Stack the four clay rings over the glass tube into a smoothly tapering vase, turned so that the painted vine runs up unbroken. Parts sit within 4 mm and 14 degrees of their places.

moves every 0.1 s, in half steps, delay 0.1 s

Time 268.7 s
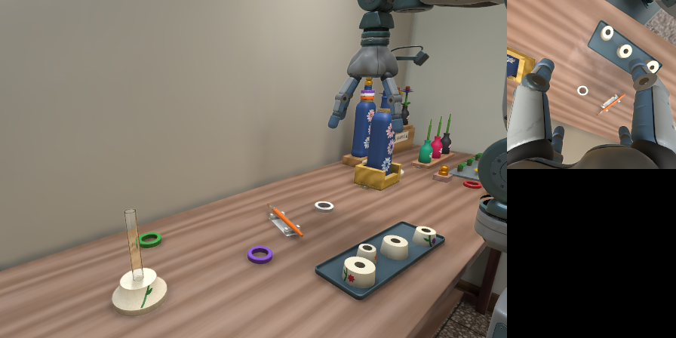C518 R564529437500600500408500461160t500407658i593500658m500593658r407500658e606473379

hold
R500496500
R500484500e500484500
R500468500e500466500
R500456500e500456500
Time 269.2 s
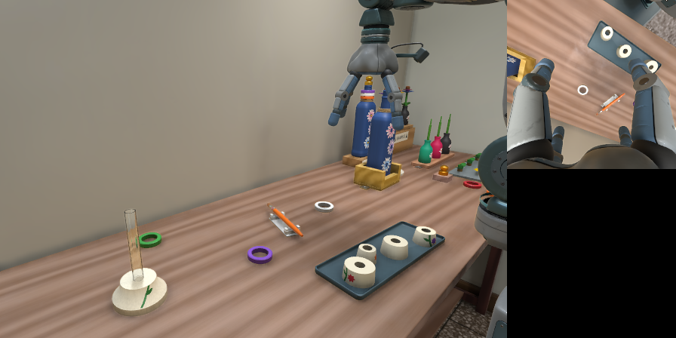C518 R564525437500600500408500461160t500407658i593500658m500593658r407500658e606469379

R500446500e500456500
R500448500e500456500
R500452500e500456500
R500458500e500456500
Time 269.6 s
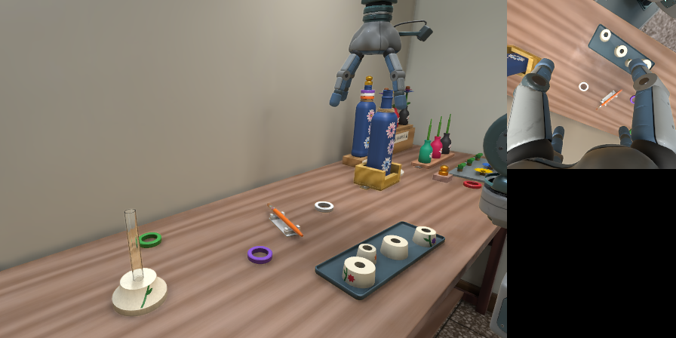C518 R564515437500600500408500461160t500407658i593500658m500593658r407500658e606460379

R500456500e500456500
R500458500e500456500
R502458501e500456500
R502462501e500456500
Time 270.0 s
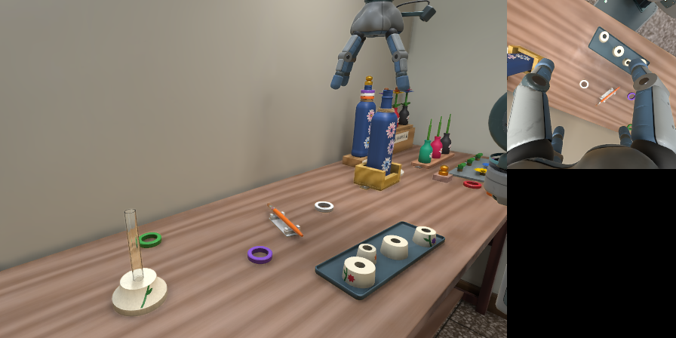C518 R564505437500600500408500461160t500407658i593500658m500593658r407500658e606451379

R500470500e501458498
R500484500e501474498
hold
hold
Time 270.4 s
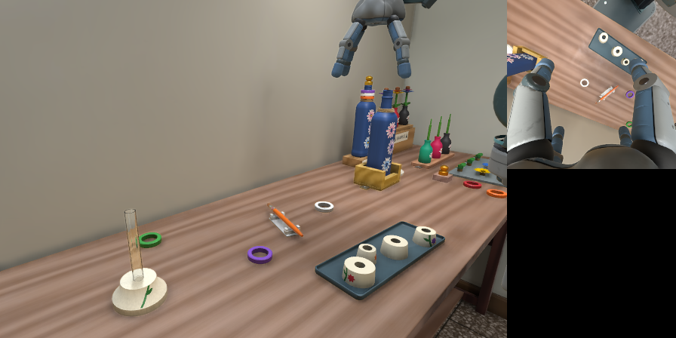C518 R564502437500600500408500461160t500407658i593500658m500593658r407500658e606445379

hold
hold
hold
B498500503
B488500515
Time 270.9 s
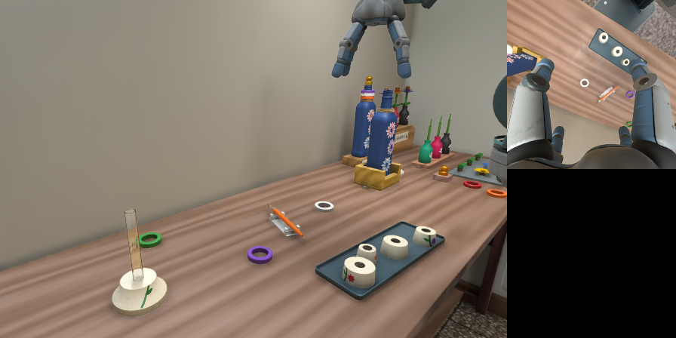C518 R564502437500600500408500461160t500407658i593500658m500593658r407500658e606445379

B474499534
R501496490 B462498551
R498496490 B455498558
B455498556
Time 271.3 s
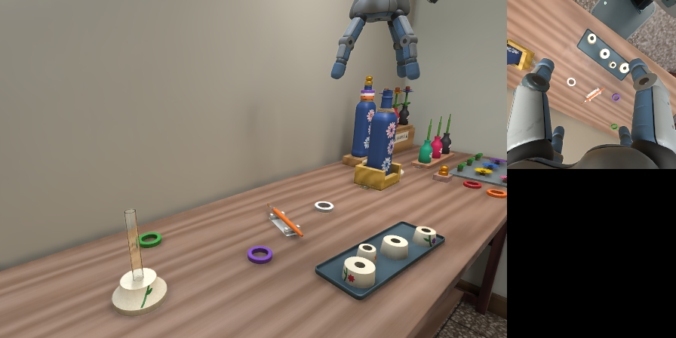C518 R556502411500600500414500448160t500407658i593500658m500593658r407500658e606445360

B461498549
B472499535
R499502504 B487500515
R501502508 B503500508
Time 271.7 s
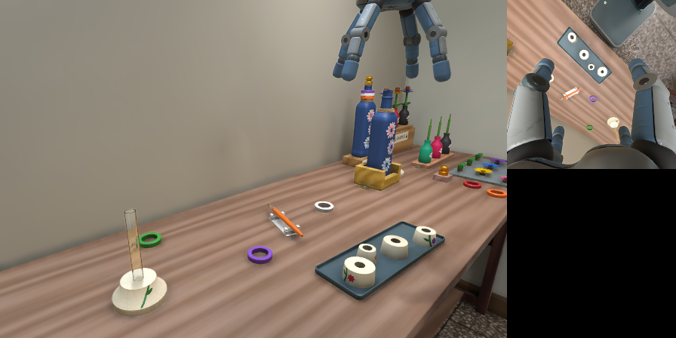C518 R553501390500600500421500439160t500407658i593500658m500593658r407500658e608445345

B517500519
B530501538
B541502554
R496502499 B548503563
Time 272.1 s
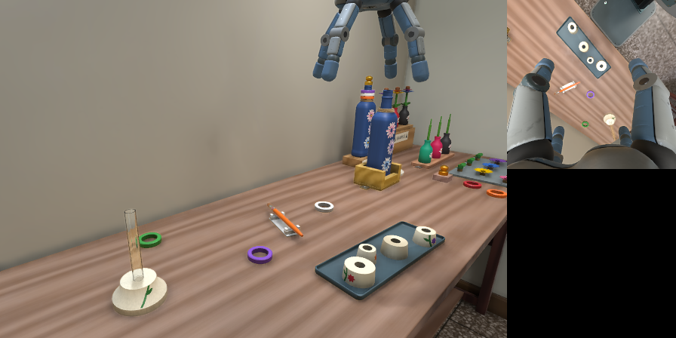C518 R541501390500600500426500433160t500407658i593500658m500593658r407500658e601445348

B551503565
B551503563
B546502557
B537502547
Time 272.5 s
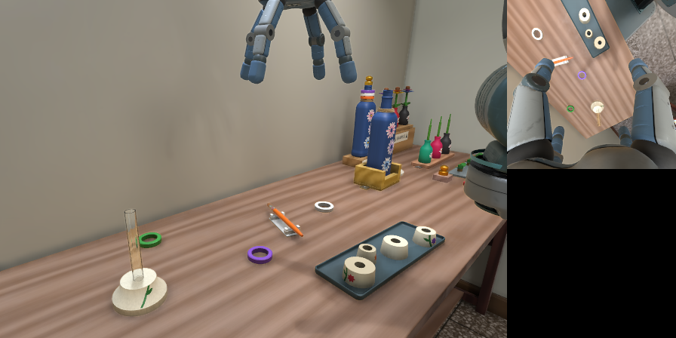C518 R510502382500600500440500420160t500407658i593500658m500593658r407500658e578445352

B526501532
B513500515
R505498504
hold
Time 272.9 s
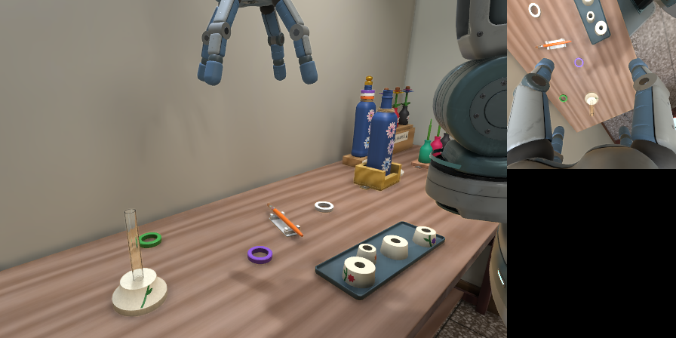C518 R498502377500600500447500415160t500407658i593500658m500593658r407500658e565445353

hold
hold
R507514501500502500500t500508500i492500500m500492500r508500500
R518528500500508500500t500512500i488500500m500488500r512500500e516498485
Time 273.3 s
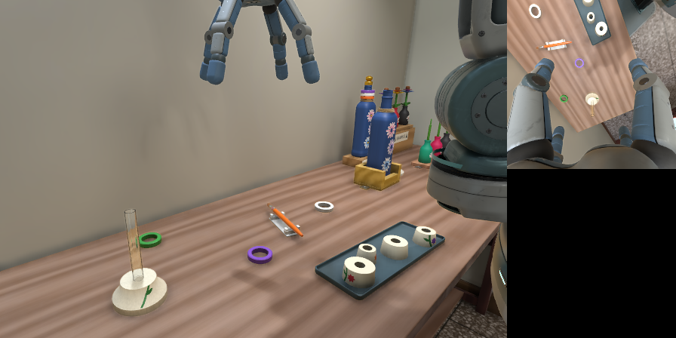C518 R499503377500600500447500415160t500409658i591500658m500591658r409500658e566445353

R528544501500522500500t500511500i489500500m500489500r511500500
R535556499500538500500t500511499i490500499m500490499r510500499
R540564500500550500500t500511500i489500500m500489500r511500500
R540564500500558500500t500511500i489500500m500489500r511500500
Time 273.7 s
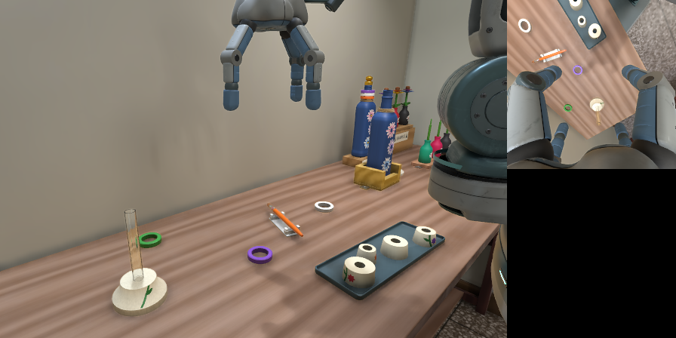C518 R506514377500600500427500431132t500425657i576500658m500577658r423500658e572445349

R540564500500560500500t500512500i489500500m500489500r511500500
R540564500500560500500t500511500i489500500m500489500r511500500
R540564500500560500500t500511500i489500500m500489500r511500500
R541564499501560498500t500512500i489500500m500489500r511500500
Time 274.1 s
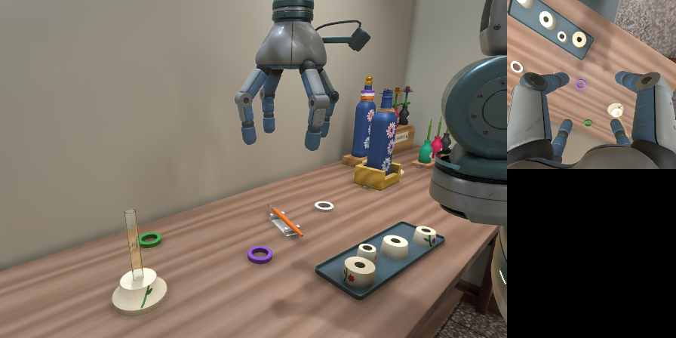C518 R514528377500600500405500470105t500440658i563500658m500563658r437500658e576445345

R540564500501560498500t500512500i489500500m500489500r511500500
R541564502500562500500t500512500i488500500m500488500r512500500
R541564502500562500500t500507500i488500500m500488500r512500500
R543564500500560500500t500505500i489500500m500489500r511500500
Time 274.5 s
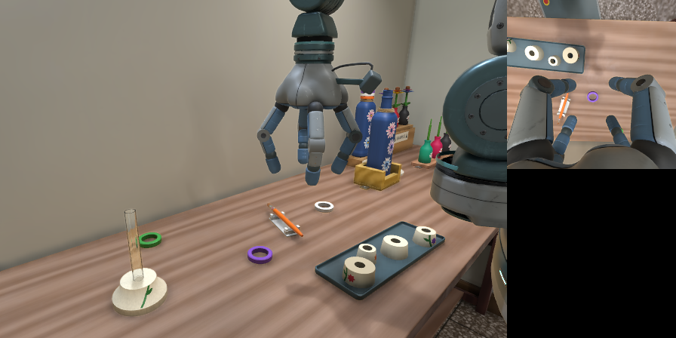C518 R523542378500600500401500514077t500454658i549500658m500550658r450500658e577445342

R543564500500560500500t500504500i494500500m500494500r506500500e491500486
R543562500500560500500t500504499i495500499m500495499r505500499e477498480
R544558499500560500500t500512497i484500495m500484495r516500495e463498475
R545556500501558498500t500501500i499500500m500499500r501500500e458498479
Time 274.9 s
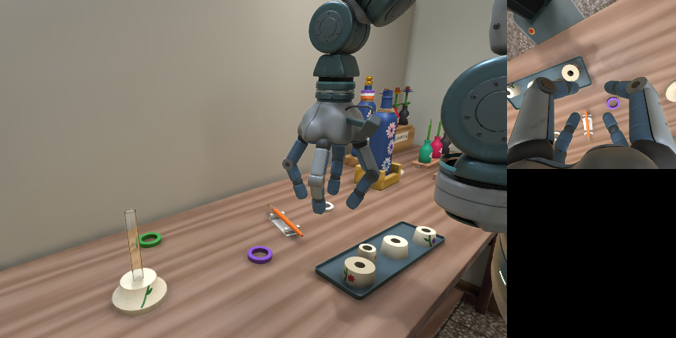C518 R532555378500600499417500556059t500461657i539500657m500539657r461500657e572445339

R548556500501556498500t500497501e461500490
R550554501500556500500e470504500
R548548503502548501500e481506510
R547542501503536500500e490508515
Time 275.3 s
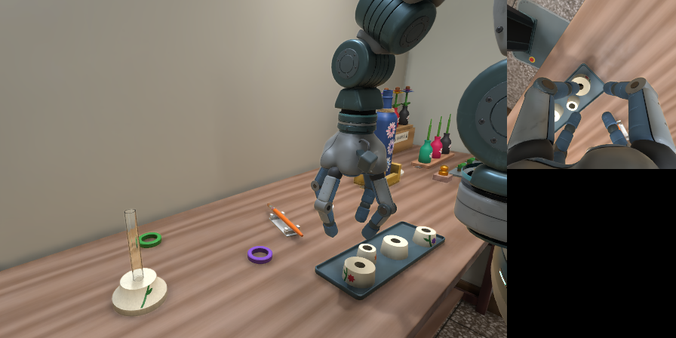C518 R542567378500600500445500583064t500458657i542500658m500542658r458500658e565445339

R538532502501520498500e495506512
R528520501500508500500
R516508500500502500500
hold
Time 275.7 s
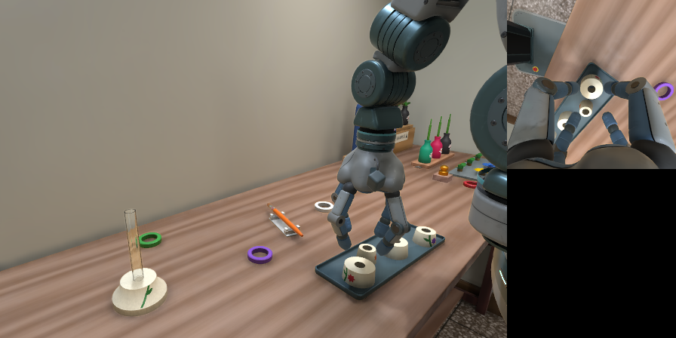C518 R548572378499600500453500588065t500458657i542500658m500542658r458500658e565446341

R500500500
hold
hold
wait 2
R498512499
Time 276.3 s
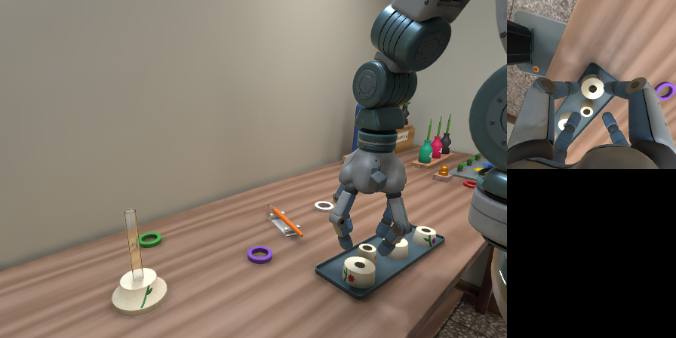C518 R548572378500600500453500588065t500458657i542500658m500542658r458500658e565446341

R497524497
R495538496e483520525
R495544496e481524531
R497544495e482526529
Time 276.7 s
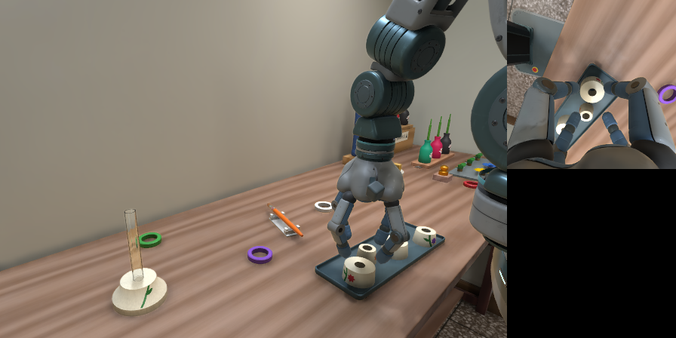C518 R547578377500600500453500588065t500458657i542500658m500542658r458500658e562450347

R497540500e486524522
R500530500e490522515
R501520498e494512510
R502510501e496506505
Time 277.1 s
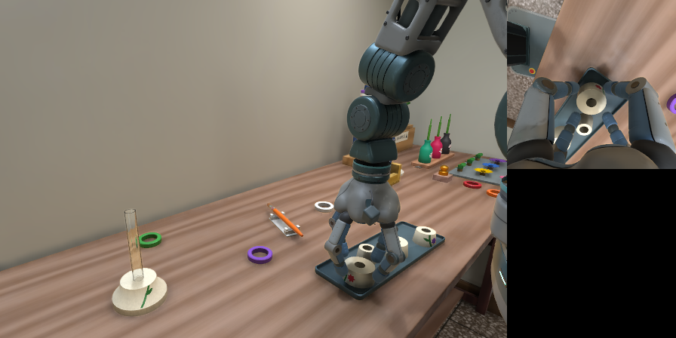C518 R547585377500600500453500588065t500458657i542500658m500542658r458500658e559454351

Re499500502
hold
hold
hold
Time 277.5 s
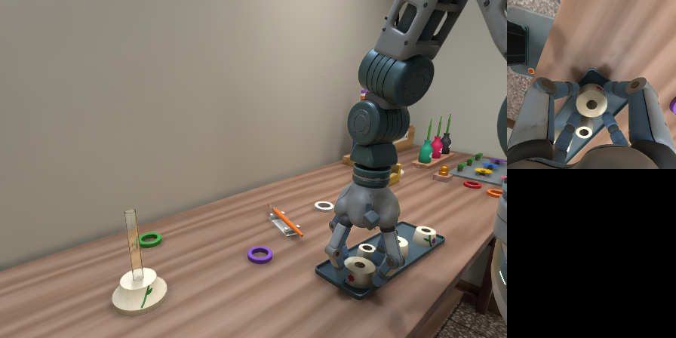C518 R547586377500600500453500588065t500458657i542500658m500542658r458500658e559454351

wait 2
Rt500505500i494500500m500495500r505500500
hold
Rt500505500i494500500m500494500r506500500
Rt500505500i494500500m500494500r505500500
